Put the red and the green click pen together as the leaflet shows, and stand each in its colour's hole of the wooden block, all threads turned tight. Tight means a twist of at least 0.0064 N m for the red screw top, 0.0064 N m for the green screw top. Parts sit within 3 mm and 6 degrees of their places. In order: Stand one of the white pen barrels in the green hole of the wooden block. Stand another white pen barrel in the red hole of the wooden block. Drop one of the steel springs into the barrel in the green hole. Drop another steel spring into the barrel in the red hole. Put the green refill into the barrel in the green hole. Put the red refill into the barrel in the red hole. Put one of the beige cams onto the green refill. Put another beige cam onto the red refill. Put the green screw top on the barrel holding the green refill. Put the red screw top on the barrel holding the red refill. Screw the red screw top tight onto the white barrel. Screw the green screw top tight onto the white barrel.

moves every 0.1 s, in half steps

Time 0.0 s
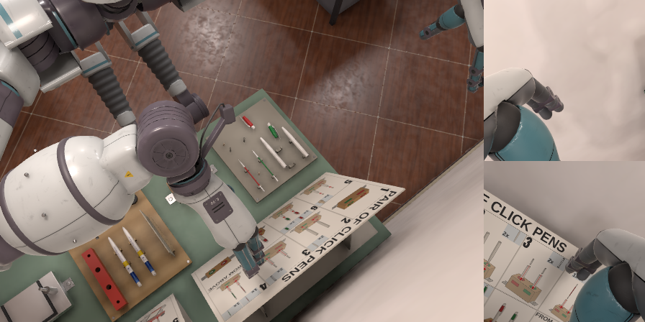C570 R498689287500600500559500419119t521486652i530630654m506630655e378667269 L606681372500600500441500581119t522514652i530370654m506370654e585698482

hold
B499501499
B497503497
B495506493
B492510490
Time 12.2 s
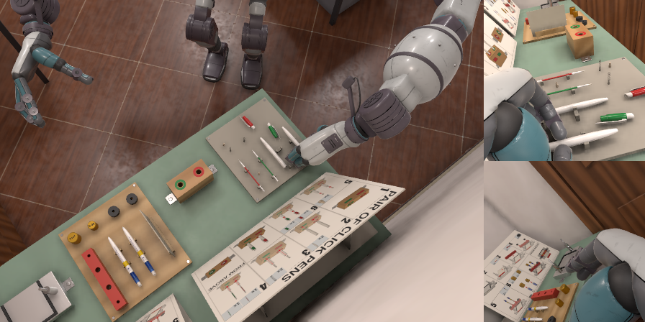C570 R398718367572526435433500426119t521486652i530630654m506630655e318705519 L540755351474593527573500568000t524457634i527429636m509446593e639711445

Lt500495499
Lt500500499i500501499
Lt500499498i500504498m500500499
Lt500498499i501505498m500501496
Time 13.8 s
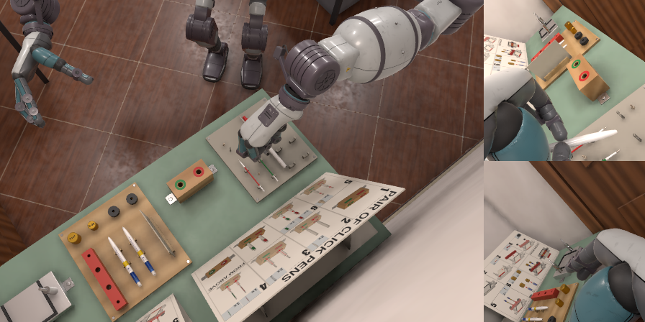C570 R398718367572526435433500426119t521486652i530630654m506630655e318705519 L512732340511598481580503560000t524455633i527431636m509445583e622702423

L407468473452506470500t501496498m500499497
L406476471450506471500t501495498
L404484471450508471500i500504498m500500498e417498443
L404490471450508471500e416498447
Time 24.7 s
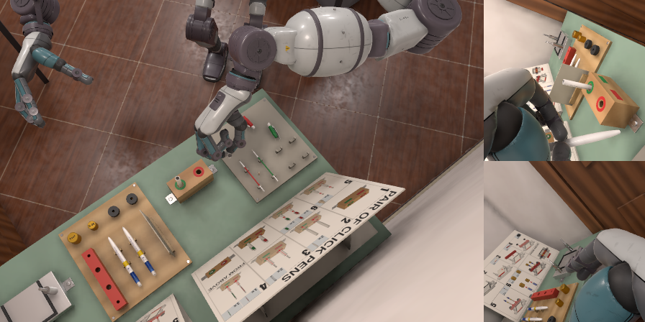C570 R398718367572526435433500426119t521486652i530630654m506630655e318705519 L492727335528577443584510554000t524454633i528430636m509446580e609706412

L430486489447504467500
L433490490447504467500
L437494491452504470500e439508468
L454504492465504479500
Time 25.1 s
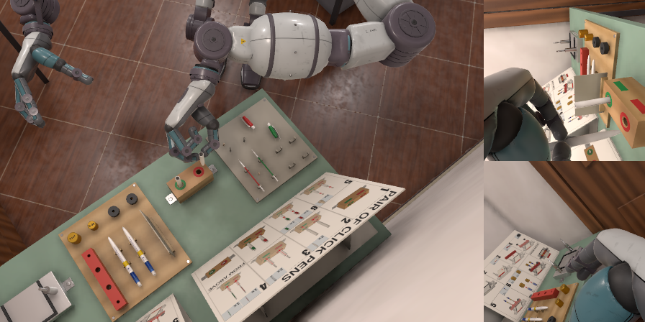C570 R398718367571526435433500426119t521486652i530630654m506630655e318705519 L479723331539545420587510548000t524454633i528430636m509444578e594708404

L474510495477502486500
L489512497488502493500
hold
hold
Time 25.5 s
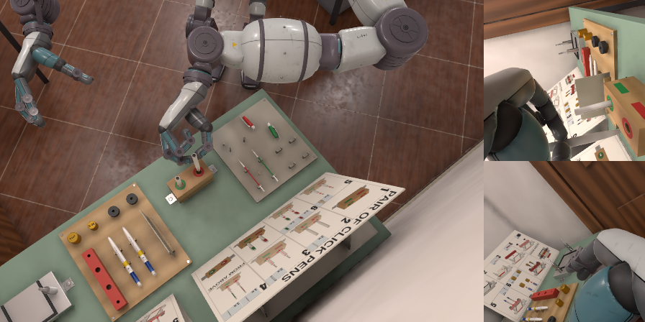C570 R398718367572526435433500426119t521486652i530630654m506630655e318705519 L477724331540537416588510547000t524455633i528430636m509444578e590709403

hold
L500518500498500501500
L499536498497500503500
L499552498
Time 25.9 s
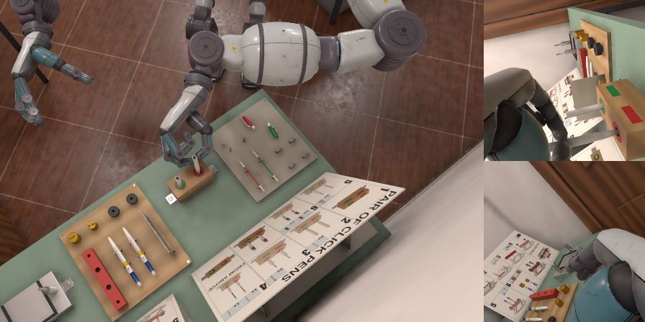C570 R398718367572526435433500426119t521486652i530630654m506630655e318705519 L477729330540536416588511547000t524455633i528430636m509444578e591712403

L499554498e500524506
L500544500e499518504
L500528500e499512502
L501516502
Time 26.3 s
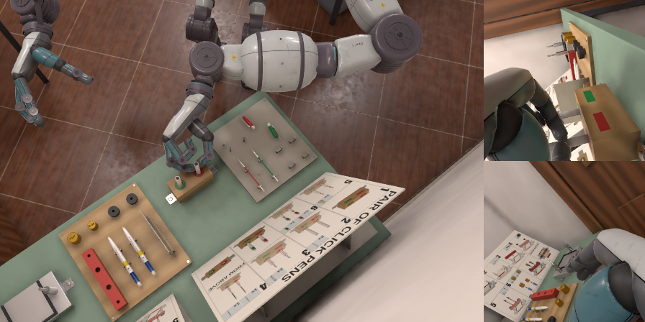C570 R398718367572526435433500426119t521486652i530630654m506630655e318705519 L477737330540536416588511547000t524455633i528430636m509444578e591717404

hold
L500502500
hold
hold
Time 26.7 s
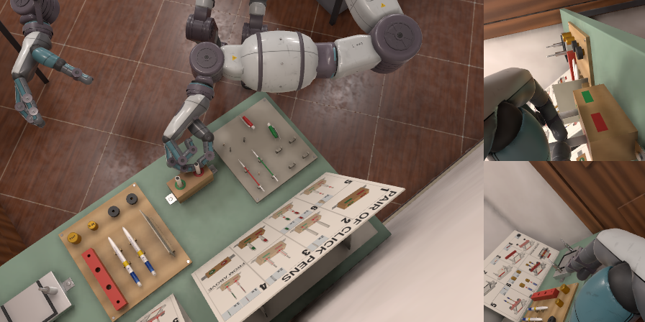C570 R398718367572526435433500426119t521486652i530630654m506630655e318705519 L477738330540536416588511546000t524455633i528430636m509444578e591717404

hold
Rm500499500
Ri497500500m500482500 Lt501496499i500505498
Ri495500500m500450485
Ri493500499m502433457
Ri494500499m503445442
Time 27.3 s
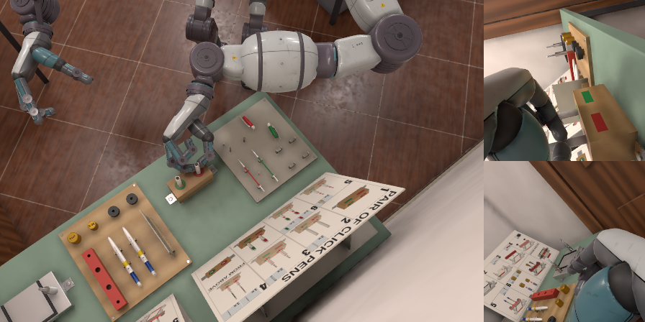C570 R398718367572526435433500426098t521486652i525629653m506581639e318705519 L477738330540536416588511546000t524455634i527431636m509444578e591717404

Rm503473454
hold
hold
hold
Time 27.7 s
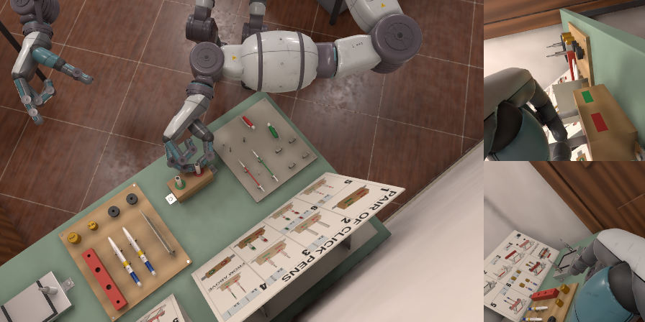C570 R398718367572526435433500426085t522486652i521629653m509554593e318705519 L477738330540536416588511546000t524455634i527431636m509444578e591717404

Rm500500499
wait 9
Rt500503501i500490502 Lt501498499i501502499
Rt500507501i500486502 Lt500501500i500501500
Rt500510501i500484501 Li500499500
Rt500511500i500488500 Lt500501500
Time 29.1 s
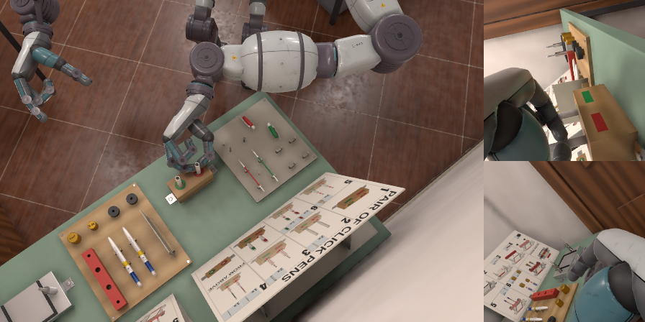C570 R398718367572526435433500426072t522493653i521616654m509554593e318705519 L477738330540536416588511546000t524456634i527431636m509444578e591717404

Rt500510500i500489500 Lt500501500i500498500
Rt500510500i500490500 Lt500502500i500498500
Rt500511500i500489500 Lt500505500i499495500m500500501
Rt500512500i500489500 Lt500508500i499491500m500501506
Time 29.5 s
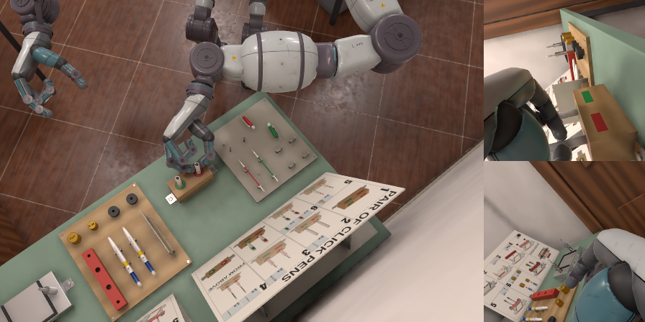C570 R398718367572526435433500426053t522505653i521602654m509554593e318705519 L477738330540536416588511546002t524458634i527428636m509444578e591717404

Rt499512500i500489500 Lt500507500i499491500m500503509
Rt500511500i501489500 Li499494499m500502509
Rt500511500i501489500 Lm500500508
Rt500510500i500496500 Lm500499506
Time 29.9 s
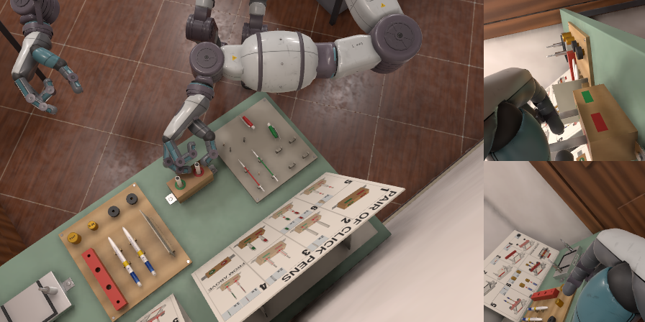C570 R398718367572526435433500426032t521519653i522589654m509554593e318705519 L477738330540536416588511546011t524464634i526419635m509446589e591717404

Rt500510500i500496500
Rt500510500i500497500
Rt501504499i501492499m500500499
Rt500499500i500500501m499500500
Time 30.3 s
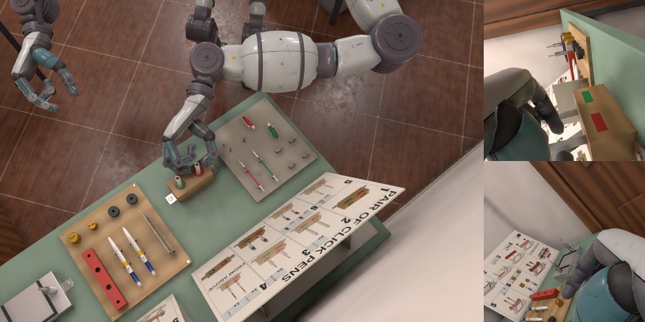C570 R398718367572526435433500426018t522530653i523584654m509554593e318705519 L477738330540536416588511546012t524465634i526419635m509445592e591717404

Rt500500501i500500501m500500501
Rt500503500i500498500m500500501
Rt501516497i502484496m500500497
Rt500502500i500500499m500501500
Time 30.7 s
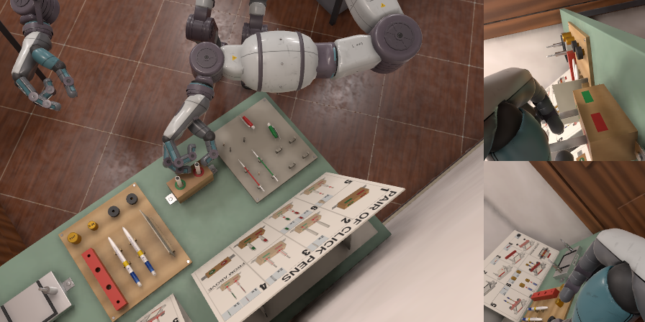C570 R398718367572526435433500426007t522537652i524575653m508554591e318705519 L477738330540536416588511546012t524465634i526419635m509445592e591717404

R510504497i499505501 L496494507m500500501
R526510495500502500500m500500502 L490484522
R549518490499506498500 L497480534509502504500
R574526483499510498500i500501500e517552435 L518484541528506511500
